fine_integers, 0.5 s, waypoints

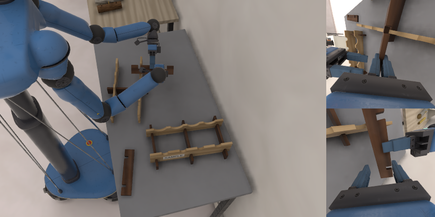R 578 -55 181, 37 59 -72, 38 61 69, 62. L 569 15 162, -35 -60 -72, 36 63 -69, 11. Base. Camera 76 -939 1383, 28 47 -84, 87 -49 2
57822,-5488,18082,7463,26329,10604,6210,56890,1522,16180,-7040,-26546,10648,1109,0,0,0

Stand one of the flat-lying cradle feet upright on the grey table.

52143,-16688,14706,13784,25386,5560,7461,61472,14969,17372,-4155,-30580,3713,0,1,11,3
